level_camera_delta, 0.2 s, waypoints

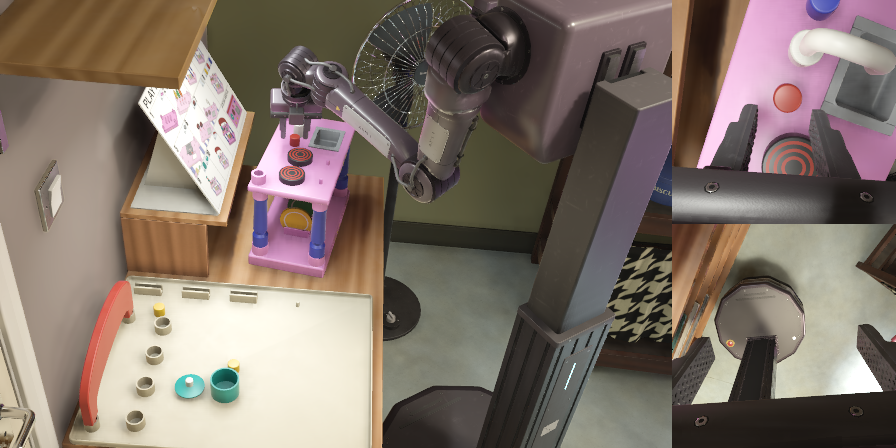R 404 775 1621, 0 100 0, 85 0 53, 110. L -27 962 1501, -2 95 30, 100 0 6, 39. Base. Camera 1995, 4 63 77, 100 -7 0

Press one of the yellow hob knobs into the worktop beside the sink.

R501500500500500500500 L487491469499491499503 B500500500
